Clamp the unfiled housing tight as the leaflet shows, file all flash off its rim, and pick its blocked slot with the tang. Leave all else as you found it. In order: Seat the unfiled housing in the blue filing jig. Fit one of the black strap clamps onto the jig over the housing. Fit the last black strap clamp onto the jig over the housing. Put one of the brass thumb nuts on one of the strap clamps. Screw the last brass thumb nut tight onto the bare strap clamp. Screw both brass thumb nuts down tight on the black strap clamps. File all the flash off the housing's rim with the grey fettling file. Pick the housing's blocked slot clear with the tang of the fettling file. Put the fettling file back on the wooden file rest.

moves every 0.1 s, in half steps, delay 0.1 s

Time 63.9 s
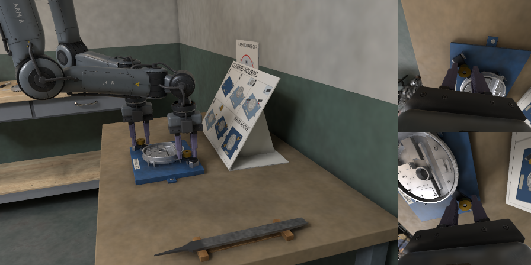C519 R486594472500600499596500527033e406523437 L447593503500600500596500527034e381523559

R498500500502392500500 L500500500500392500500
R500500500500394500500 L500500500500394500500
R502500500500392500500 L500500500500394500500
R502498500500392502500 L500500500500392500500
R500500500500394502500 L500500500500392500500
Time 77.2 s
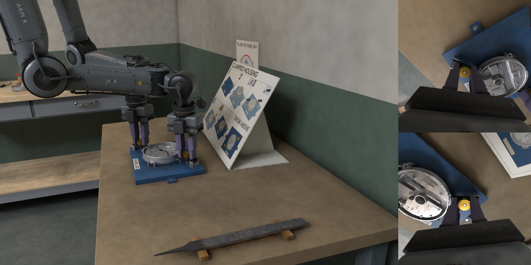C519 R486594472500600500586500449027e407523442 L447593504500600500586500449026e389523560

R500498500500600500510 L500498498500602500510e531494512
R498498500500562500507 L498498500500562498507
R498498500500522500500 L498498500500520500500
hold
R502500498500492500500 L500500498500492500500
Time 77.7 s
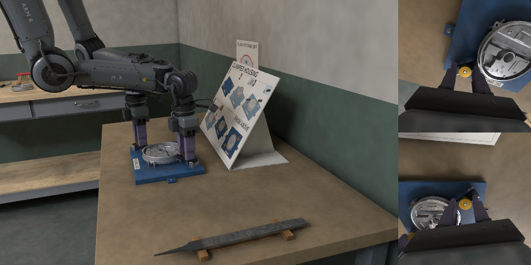C519 R485594473500600500543500410036e408521449 L446593504500600500542500409036e397521563

R502500500500454500500 L502500498500452500500
R500500500500412500500 L500500498500412500500
R498500498500394500500 L498500500500394500500
R500500500500392500500 L500500502500392498500
R502500502500392500500 L502500502500392498500
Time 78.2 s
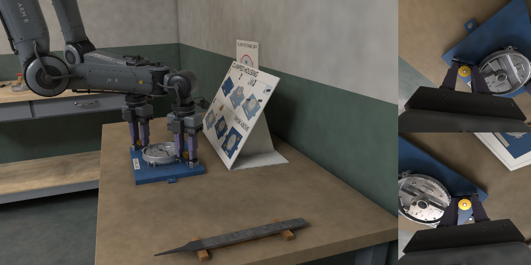C519 R486594472500600499594500465034e407523441 L446593503500600500594500465033e386523559

R500500500502392500500 L500500500500392500500
R500498498502394500500 L500500498500392500500
R500498498500394500500 L500498500500394500500
R500500502500392500500 L500500502500394500500
R500500500502392500500 L500500500500392500500
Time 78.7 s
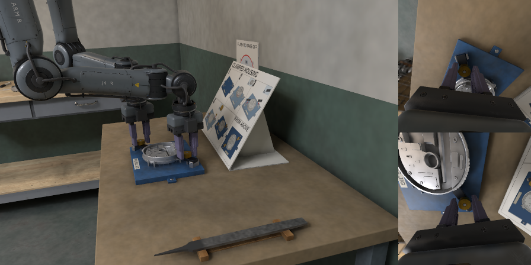C519 R486593472500600499583501556034e406523436 L447593503499600500583501555033e379523558

R500500500502394500500 L500500500500392500500
R500500500500394500500 L502500500500394498500
R500500500500392500500 L500500500502394500500
R502500500500392502500 L500500500500392500500
R500500500500392502500 L500500498500392500500
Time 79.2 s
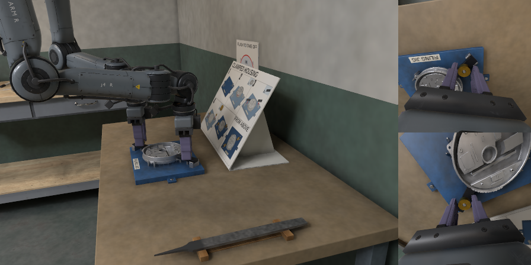C519 R486594472500600499483501599034e407523431 L446593503500600500483500599033e375523557

R500500500502392500500e521500491 L502498500500392500500
R500500500502394500500 L500498500500394500500
R502500498500394500500 L500500500500394500500
R500500502500392502500 L500502502502392500500
R500498502500392502500 L500500500502392500500
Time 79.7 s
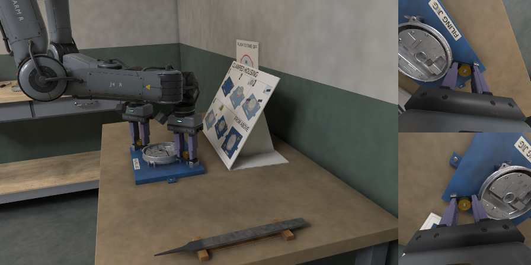C519 R486594472500600500410500544034e412523429 L446593503500600499410500544033e374523554

R502500500500394500500 L502500500500392500500
R500500500500394500500 L502500498500392500500
R500500500500392502500 L500500500500394500500
R502500500502392502500 L500500500502394500500
R500500500502394500500 L500500500502392502500e506494456
